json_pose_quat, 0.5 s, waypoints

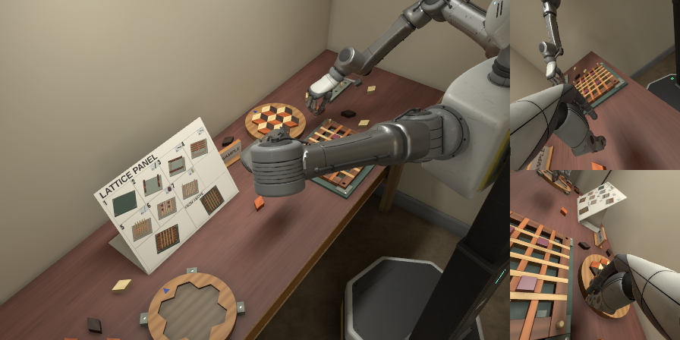R 653 -2 890, 9 2 -100, 26 96 4, 0, tips 17 44 134, 26 60 136, 6 58 135, -11 45 62. L 402 369 932, 1 -5 -100, -25 97 -5, 21, tips 14 -25 134, 17 -77 136, 7 -47 80, -11 -43 71. Base. Camera -310 999 1966, 57 -41 -71, -60 -80 -2
{"right": {"position": [0.653, -0.002, 0.890], "rotation": [0.043, 0.132, 0.990, 0.015], "gripper": 0.000, "thumb": [0.017, 0.044, 0.134], "index": [0.026, 0.060, 0.136], "middle": [0.006, 0.058, 0.135], "ring": [-0.011, 0.045, 0.062]}, "left": {"position": [0.402, 0.369, 0.932], "rotation": [0.004, -0.124, 0.992, -0.025], "gripper": 0.021, "thumb": [0.014, -0.025, 0.134], "index": [0.017, -0.077, 0.136], "middle": [0.007, -0.047, 0.080], "ring": [-0.011, -0.043, 0.071]}, "base": [0.000, 0.000, 0.000]}

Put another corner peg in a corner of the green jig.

{"right": {"position": [0.568, 0.166, 0.889], "rotation": [0.043, 0.131, 0.990, 0.017], "thumb": [0.018, 0.050, 0.132], "index": [0.025, 0.056, 0.134], "middle": [0.006, 0.056, 0.134], "ring": [-0.011, 0.045, 0.063]}}
